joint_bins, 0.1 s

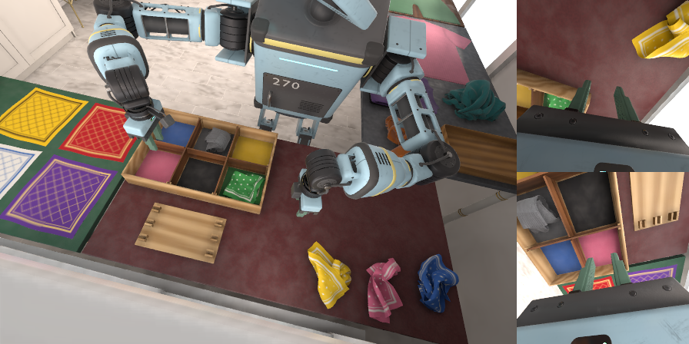R joints 126 75 -99 115 95 -92 -50, 418 -390 213, 0 1 -100, 100 -1 0, 30. L joints 100 23 -79 97 80 -98 -8, 484 76 155, 0 0 -100, 99 16 0, 43. Torso joints 447. Base. Camera 785 -43 793, -51 -4 -86, -22 97 9

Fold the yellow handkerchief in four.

128 128 128 128 128 128 128 70 127 131 129 127 127 128 138 100 128 128 128 128
